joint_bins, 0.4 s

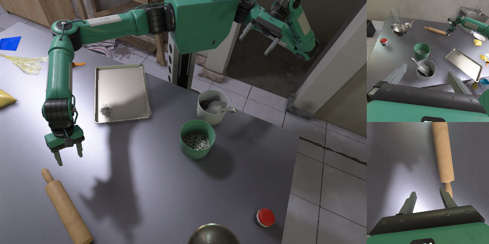R joints 118 78 -121 74 -92 68 -27, 605 -728 1017, 33 -17 -93, 35 -89 29, 62. L joints 76 38 -34 130 -92 82 27, 455 62 1267, 38 -75 -54, -88 -47 4, 110. Torso joints 625. Camera 1037 -502 1786, -50 25 -83, 34 94 8

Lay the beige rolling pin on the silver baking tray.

113 112 123 72 149 115 86 144 127 128 128 129 128 128 128 255 129
